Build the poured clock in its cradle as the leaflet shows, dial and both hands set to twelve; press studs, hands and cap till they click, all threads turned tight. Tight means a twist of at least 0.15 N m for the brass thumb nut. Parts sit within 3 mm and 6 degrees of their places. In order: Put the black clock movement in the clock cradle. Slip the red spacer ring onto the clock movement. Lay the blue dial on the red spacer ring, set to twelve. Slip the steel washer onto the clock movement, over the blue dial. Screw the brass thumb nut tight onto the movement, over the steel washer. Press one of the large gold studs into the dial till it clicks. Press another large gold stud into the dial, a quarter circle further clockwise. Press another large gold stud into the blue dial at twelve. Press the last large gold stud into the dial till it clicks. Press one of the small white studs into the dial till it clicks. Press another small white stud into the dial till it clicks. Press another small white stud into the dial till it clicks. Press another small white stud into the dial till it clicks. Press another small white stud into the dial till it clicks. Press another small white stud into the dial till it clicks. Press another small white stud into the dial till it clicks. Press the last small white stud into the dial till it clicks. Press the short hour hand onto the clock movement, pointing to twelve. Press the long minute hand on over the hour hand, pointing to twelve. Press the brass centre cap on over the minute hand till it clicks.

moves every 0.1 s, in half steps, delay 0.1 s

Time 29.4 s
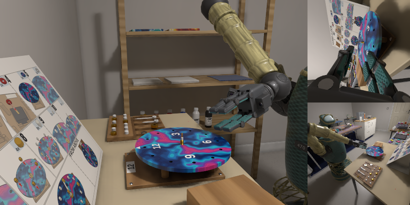C514 R543545388421523443529596497035e567464514

R460492524499462488500
R462492523502460491500
R463494525504460493500
R461494526504460493500
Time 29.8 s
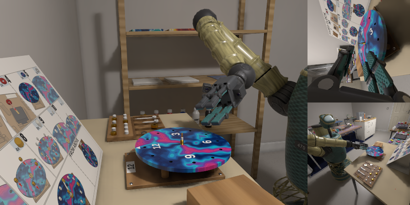C514 R534544393442528424536593507035e563476543

R460496524507460494500
R458498524509462496500
R460500524510462498500
R460500524512462499500
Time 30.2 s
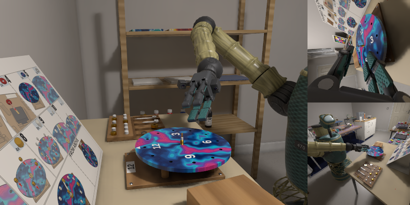C514 R526543398466534412535591522035e566483559

R461502526515464501500
R460500524517466504500
R460504524520468506500
R458506524522470505500
